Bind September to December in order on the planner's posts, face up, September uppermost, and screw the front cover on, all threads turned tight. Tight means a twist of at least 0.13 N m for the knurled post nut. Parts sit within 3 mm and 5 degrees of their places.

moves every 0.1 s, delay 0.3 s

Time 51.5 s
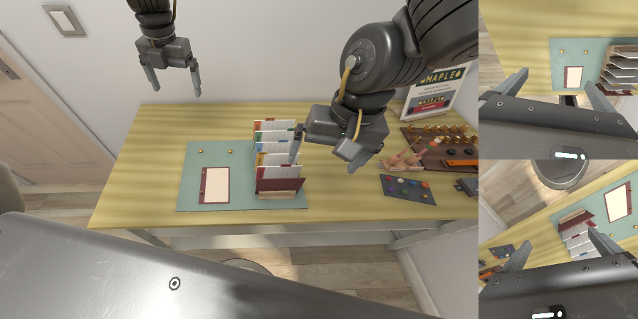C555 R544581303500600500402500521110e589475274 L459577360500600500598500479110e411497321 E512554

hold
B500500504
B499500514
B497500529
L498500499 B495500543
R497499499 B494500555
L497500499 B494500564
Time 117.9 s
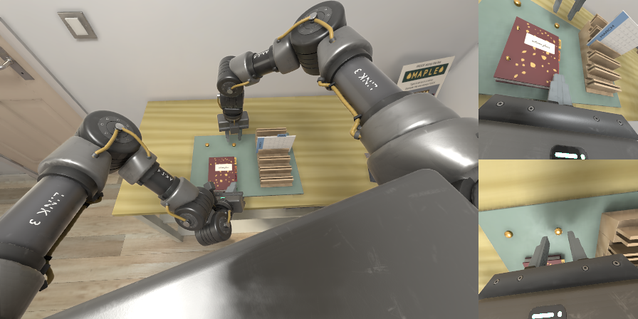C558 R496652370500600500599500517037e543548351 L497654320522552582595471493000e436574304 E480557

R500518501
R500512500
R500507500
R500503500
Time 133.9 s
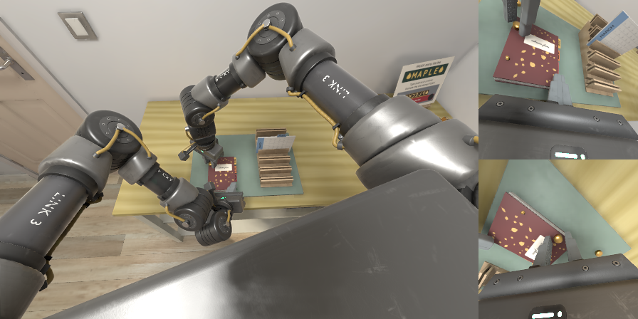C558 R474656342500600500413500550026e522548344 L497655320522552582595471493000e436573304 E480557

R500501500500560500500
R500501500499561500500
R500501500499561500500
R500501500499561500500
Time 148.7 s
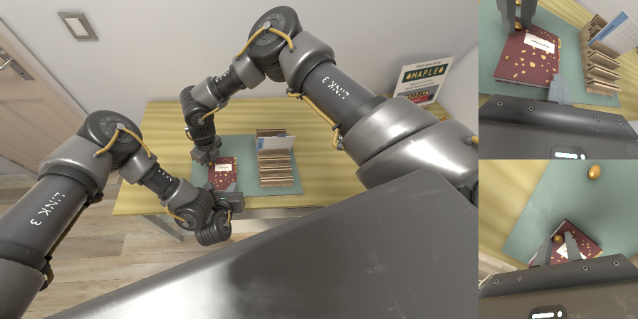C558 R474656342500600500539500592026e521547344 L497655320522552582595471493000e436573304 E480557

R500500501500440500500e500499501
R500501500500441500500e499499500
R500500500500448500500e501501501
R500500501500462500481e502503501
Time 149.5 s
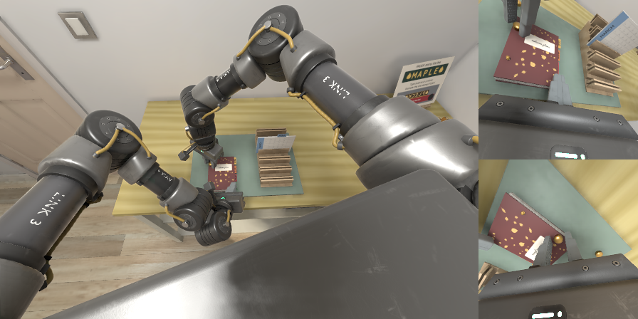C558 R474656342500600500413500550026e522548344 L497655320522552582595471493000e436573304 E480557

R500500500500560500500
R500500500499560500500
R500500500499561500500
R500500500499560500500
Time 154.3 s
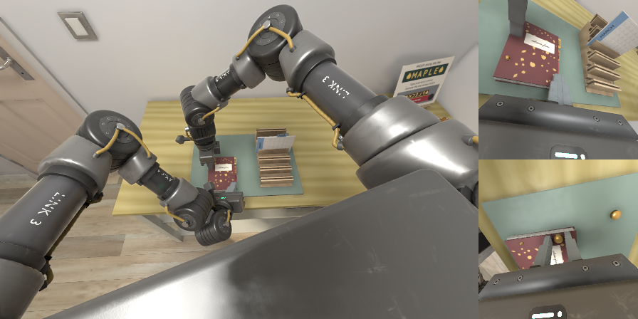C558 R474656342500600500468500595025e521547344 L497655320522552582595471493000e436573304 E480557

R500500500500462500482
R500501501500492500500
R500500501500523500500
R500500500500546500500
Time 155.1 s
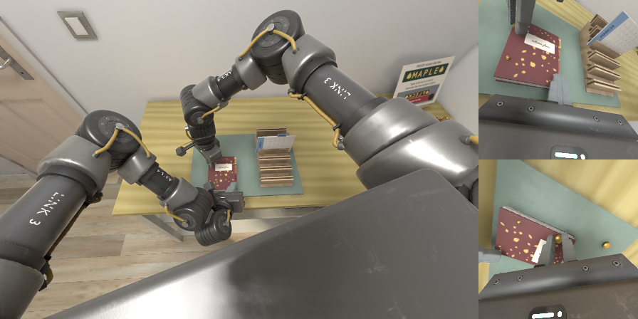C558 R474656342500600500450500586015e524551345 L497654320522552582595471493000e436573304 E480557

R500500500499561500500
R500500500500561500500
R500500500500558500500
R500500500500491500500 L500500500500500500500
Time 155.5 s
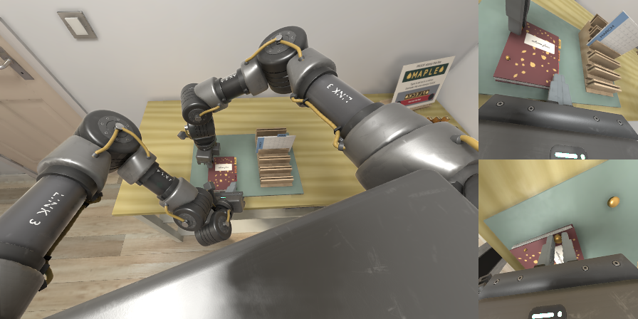C558 R474656342500600500530500595015e527558346 L497654320522552582595471493000e436573304 E480557

hold
hold
hold
hold
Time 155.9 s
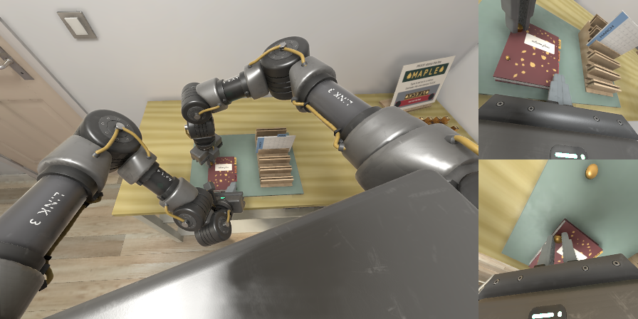C558 R474656342500600500544500590015e528559346 L497654320522552583595471493000e436573304 E480557

R500500500500518500500 L499503500
R500500500500537500500 L499505501499500501500
R500500500500548500500
R500500500499550500500
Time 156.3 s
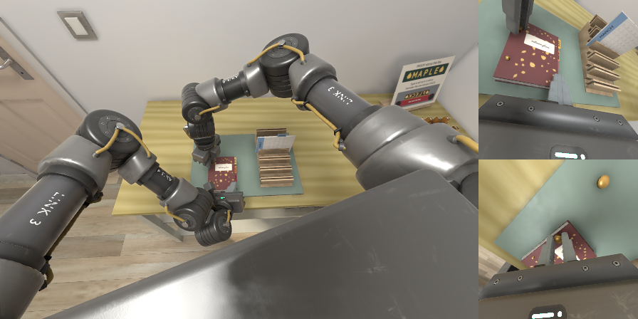C558 R474656342500600500548500587015e528559346 L497654320522552583595471493000e436573304 E480557

R500500500499550500500e500503500
R500500500499551500500e499499500
R500500500500550500500e498496500
R499500500500550500500e500498500
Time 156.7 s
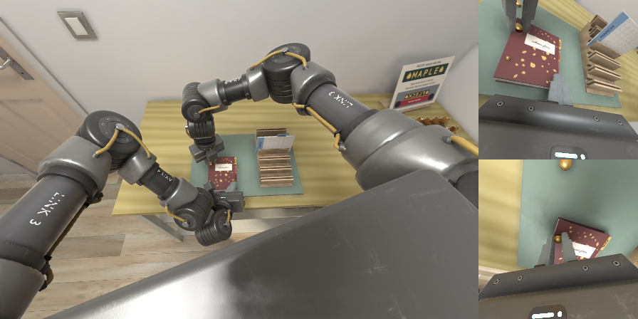C558 R474656342500600500592500539015e529563346 L497654320521552583596471493000e436573304 E480557

R499500500499550500500e500501500 L499504500498500500500
R499500500499548500500e499500500
R499500500500531500500
R499500500500514500500
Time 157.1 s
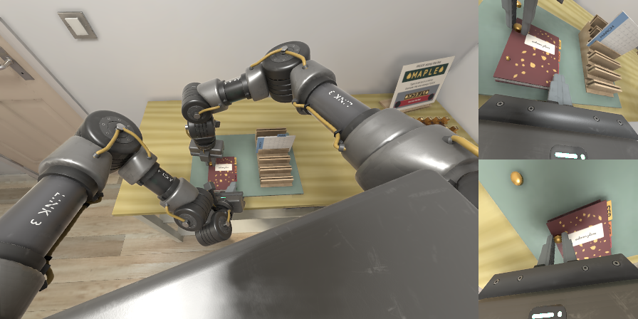C558 R474656342500600500596500472015e529563346 L497654320521552583596471494000e435573304 E480557

hold
hold
R499500500500500500513
hold
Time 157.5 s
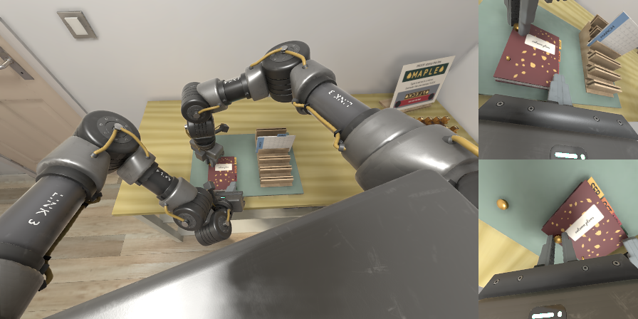C558 R474656342500600500585500447015e529562346 L497654320521552582595471494000e435574304 E480557

hold
hold
R501499501500499500500
R501491502500495500500
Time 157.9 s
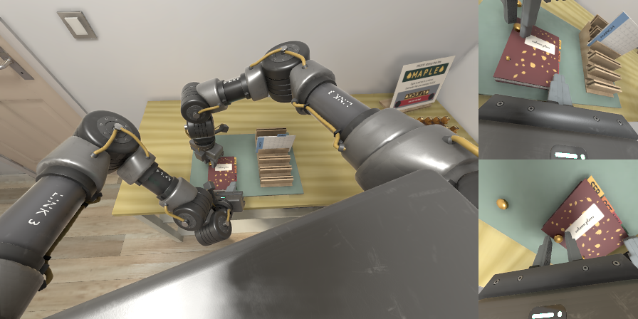C558 R474656342500600500585500447028e529562346 L497654320521552582595471494000e435574304 E480557

R500483503500490500503
R497480509500485500500
R495483516500482500500e494476500
R493490526500481500500
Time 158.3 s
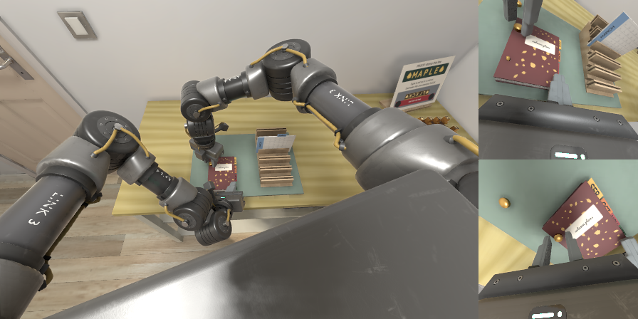C558 R474652342500600500588500453031e529560346 L497654320521552582595471494000e435574304 E480557

R493496532500481499504
R492500535499481499500
R491501536500481500500
R491505535500481500500
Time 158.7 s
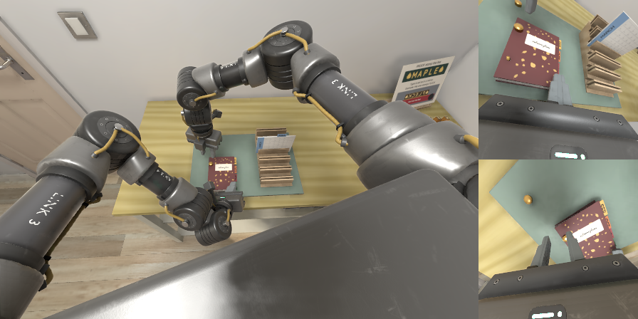C558 R471648351500600500597500476035e526553346 L497654320521552582595471494000e435574304 E480557

R492509532500482500500
R493510525500485500500
R495509518501489501500
R497506510501494501500
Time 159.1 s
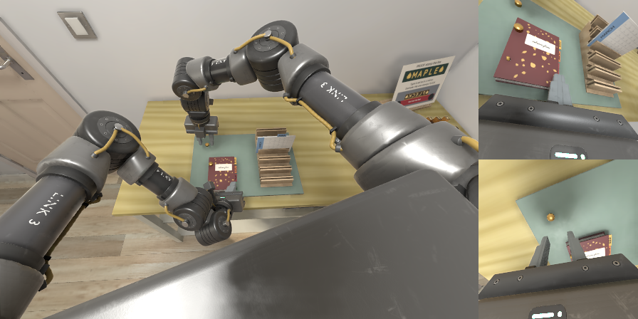C558 R468650365501600499600499502035e518554342 L497654320521552582596471494000e435574304 E480557

hold
hold
hold
hold
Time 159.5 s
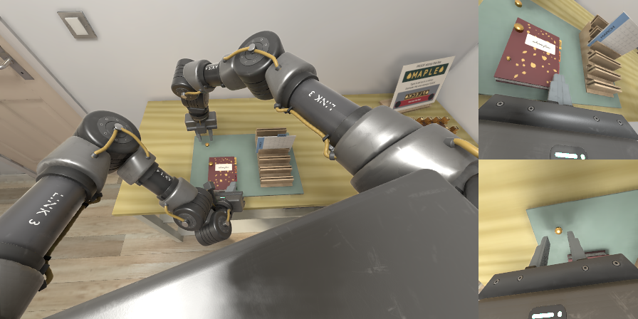C558 R466652369500600500599500512035e514556340 L497654320521552582595471494000e435574304 E480557

hold
R501510501
R501518501
R501522500
R500518501
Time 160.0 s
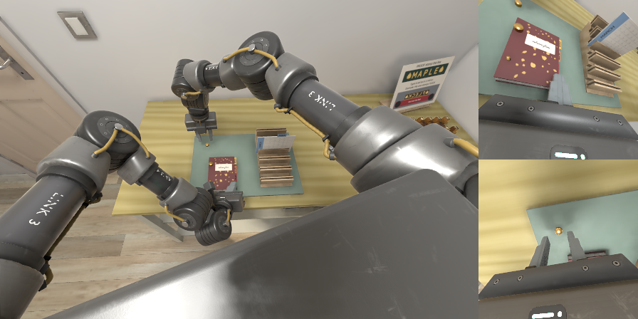C558 R467653370500600500599500512035e514557340 L497654320521552582595471494000e435574304 E480557

R500513501
R500508501
hold
hold
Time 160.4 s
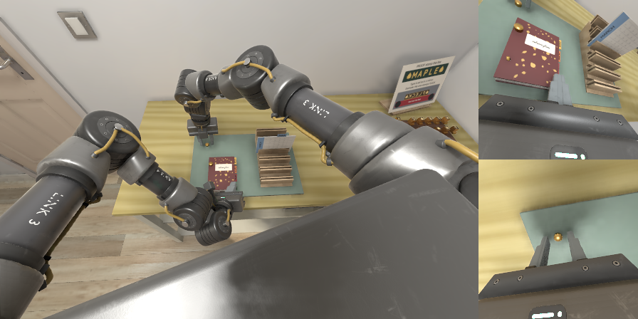C558 R467660370500600500599500512035e512562338 L497654320521552582595471494000e435574304 E480557

hold
R500500500500500500465
hold
hold
hold
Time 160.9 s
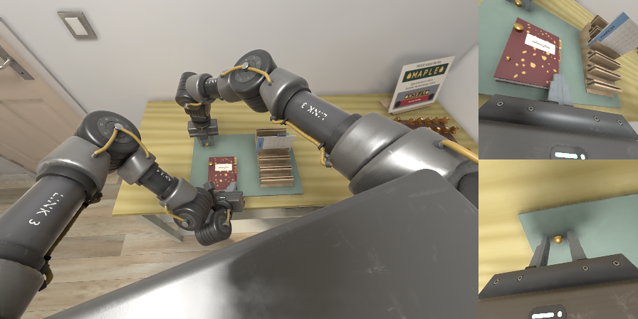C558 R467661370500600500599500512035e512563338 L497654320521552582595471494000e435574304 E480557

hold
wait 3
R500490501500495500500
R500479499500489500500
R501474494500484500500
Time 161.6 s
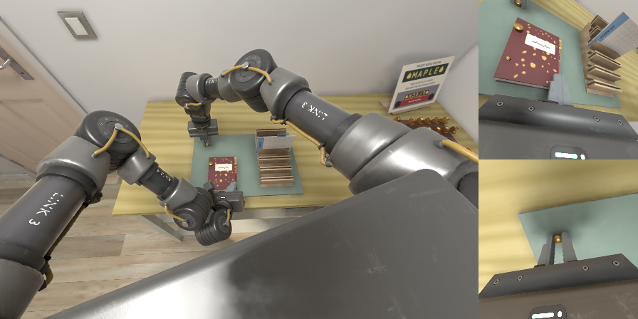C558 R467661369500600500599500512015e512563338 L497654320521552582595471494000e435574304 E480557

R503476487500481499500
R505484477499480499500
R506492468499480500500
R507497462499480500500e513483508
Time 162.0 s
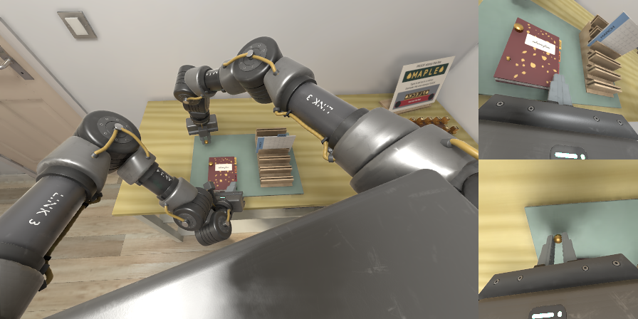C558 R467653368500600501596500528015e516554341 L497654320521552582595471494000e435574304 E480557

R508498461500480500500
R508499461500480500500
R507499461499480500500
R507498460499479500500
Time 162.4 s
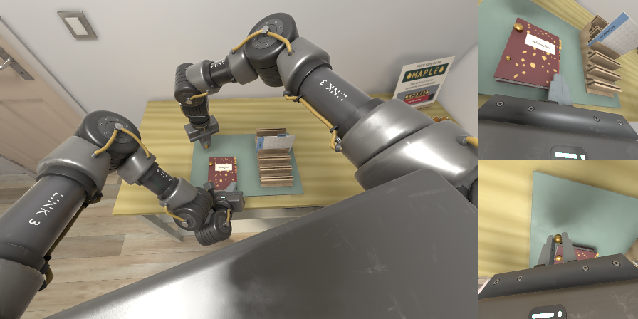C558 R469650355500600500585500553015e521547344 L497655320521552582595471494000e435573304 E480557

R507498460499479500500
R507499461500480500500
R507500462500481500500
R506500468499484499500
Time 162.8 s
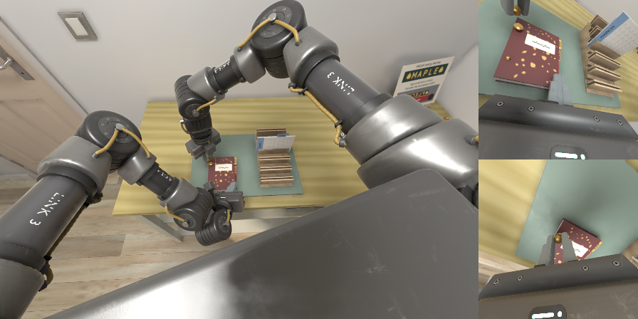C558 R473650339500600500566500575015e523544344 L497655320521552582595471494000e435574304 E480557

R505500477499488499500e494496497
R503501489e496496498
R501501496500497500500
hold
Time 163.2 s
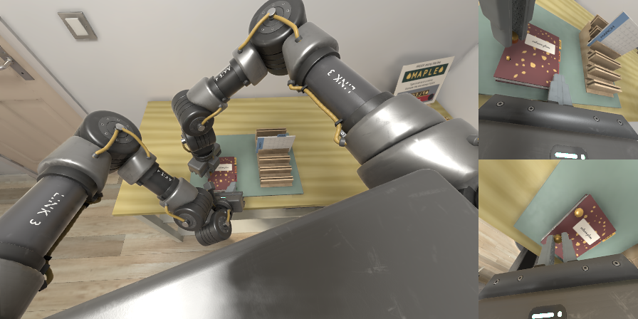C558 R475649325500600500546500589015e520543343 L497655320521552582595471494000e435574304 E480557

hold
hold
R498507501
R496514502
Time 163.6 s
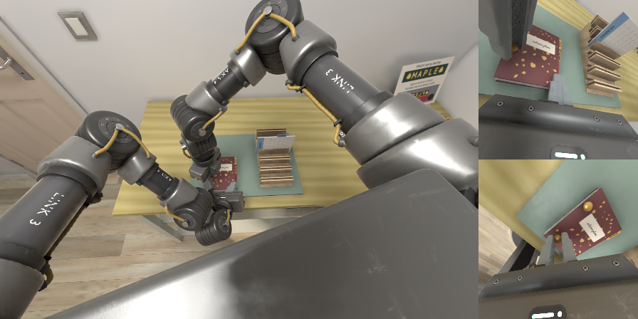C558 R476649323500600500542500591015e520542343 L497655320521552582595471494000e435574304 E480557

R496515502
R498511502500501501500
R500508501
R501507501
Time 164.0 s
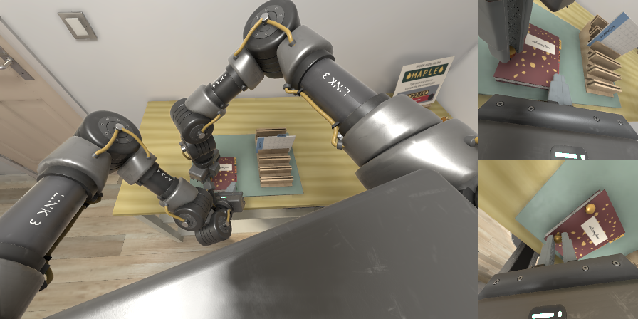C558 R475653323500600500542500591015e518546342 L497655320521552582595471494000e435574304 E480557

hold
hold
hold
R500502501499515500500
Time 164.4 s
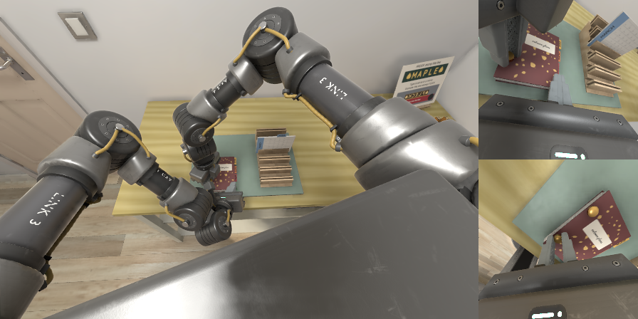C558 R474656324500600500543500590015e518548343 L497655320521552582596471494000e435574304 E480557

R500502501499531500500 L500504500
R500502501500544500500
R500502501499551500500
R500502501499555500500e507513503
R500502500499556500500
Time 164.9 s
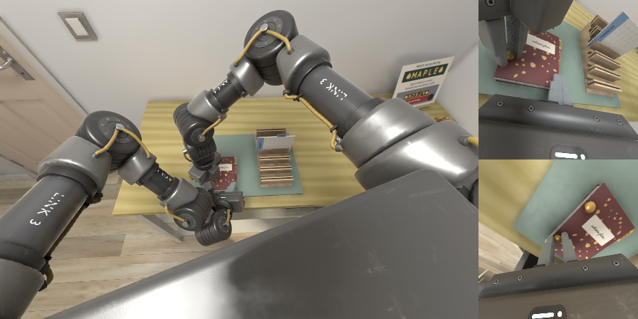C558 R475656324500600500565500576015e520550344 L497655320521552582595471494000e435574304 E480557

R500502500499557500500
R500502500499557500500
R500502500499556500500e505513501
R499502500499556500500
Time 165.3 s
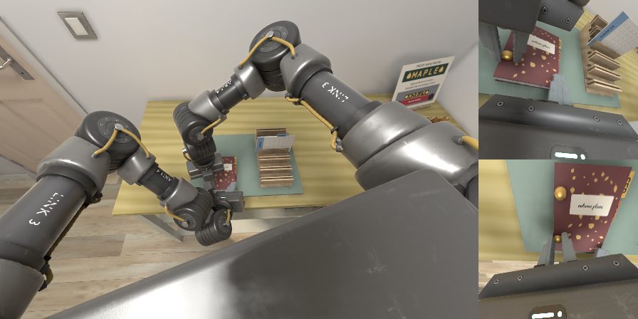C558 R475655324500600500599500512015e523555345 L497654320521552582595471494000e435574304 E480557

R499502500499556500500
R499502500499556500500
R499502501499556500500e501503500
R499501501499556500500
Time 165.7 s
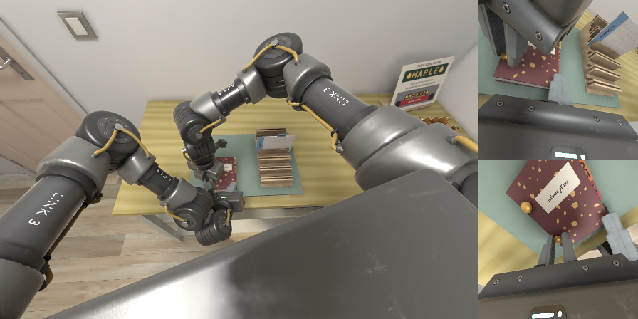C558 R475655324500600500580500440015e525560345 L497654320521552582596471494000e435574304 E480557

R499501501500556500500e500500500
R499501501500555500500e499498500
R499501501499548500500
R499501501500538500500
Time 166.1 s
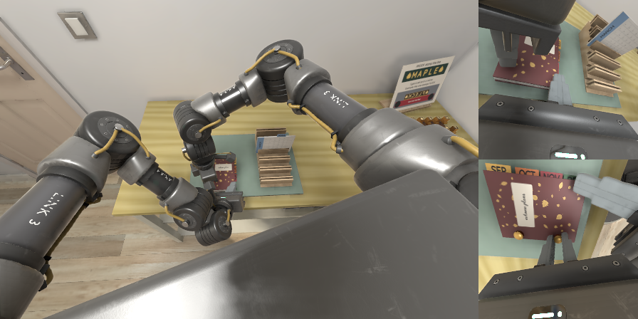C558 R475656324500600500517500401015e525562345 L497654320521552582596471494000e435574304 E480557

R500501501500523500500
hold
hold
hold
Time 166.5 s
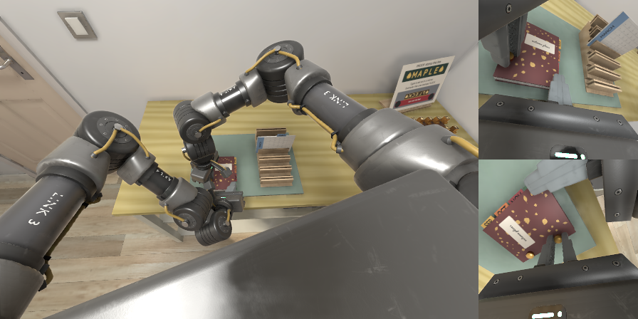C558 R475655324500600500459500409015e526562345 L497654320521552582596471494000e435574304 E480557

R499501501500484500511e498494500
R499501501500466500500
R499501501500451500500
R500501500500443500500e494485499
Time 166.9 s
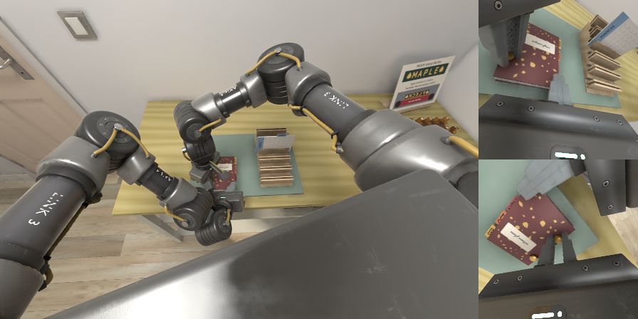C558 R475655324500600500456500410015e526562345 L497654320521552582596471494000e435574304 E480557

R500500500500439500500
R500500500500439500500
R500500500500439500500
R500500501500439500500e493485498 Le498503499
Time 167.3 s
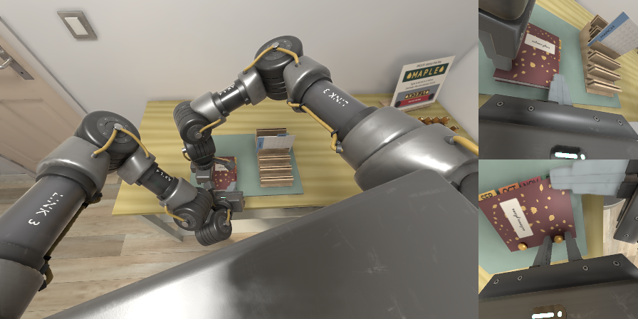C558 R475656323500600500522500403026e523557344 L497654320521552582595471494000e435574304 E480557

R500500501500439500500
R499500501500440500500
R500500500500439500500e492484497
R500500500500439500500
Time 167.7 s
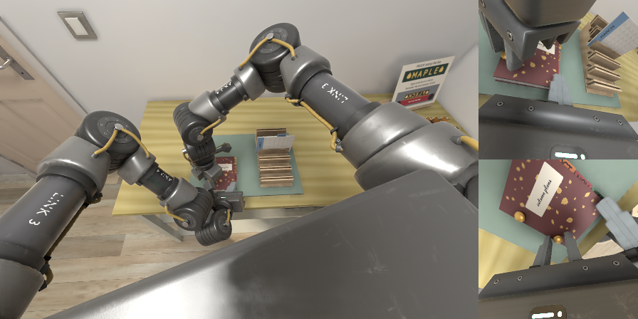C558 R474656324500600500587500452026e521551343 L497654320521552582596471494000e435574304 E480557

R500500500500440500500e497493499
R500500500500440500500
R500500501500440500500e501500501
R500500501500439500500
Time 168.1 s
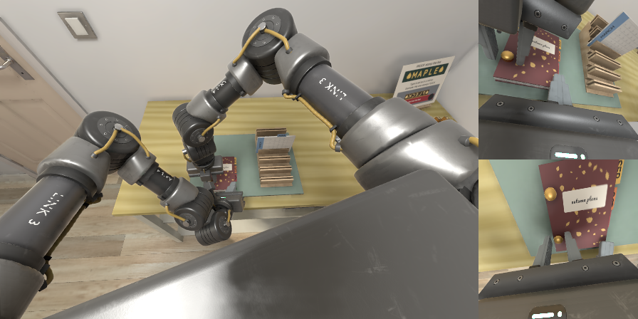C558 R474656323500600500595500532026e518547342 L497654320521552582595471494000e435574304 E480557

R500500501500439500500e503503502
R500500501500439500500
R500500500500439500500e502504501
R500500501500440500500
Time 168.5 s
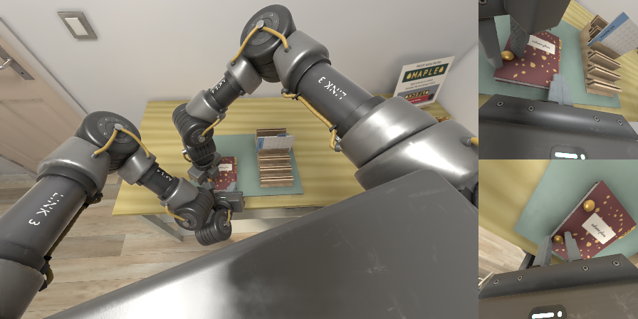C558 R474656323500600500540500592026e517546342 L497654320521552582595471494000e435574304 E480557

R500501500500440500500e501501501
R500500501500441500500
R500500500500448500500e500499500
R500500501500461500481e503503502
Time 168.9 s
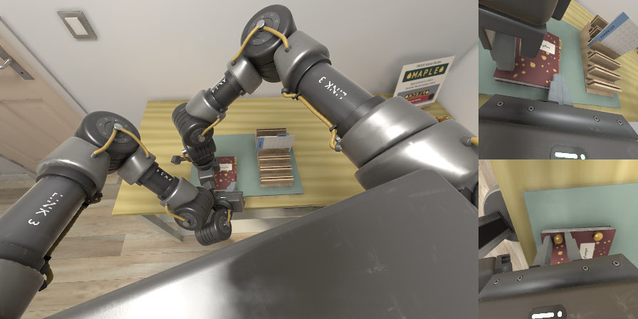C558 R474655323500600500459500591026e518546342 L497654320521552582595471494000e435574304 E480557

R499500500499492500500
R500500501499524500500
R500501500499547500500
R500501501500556500500
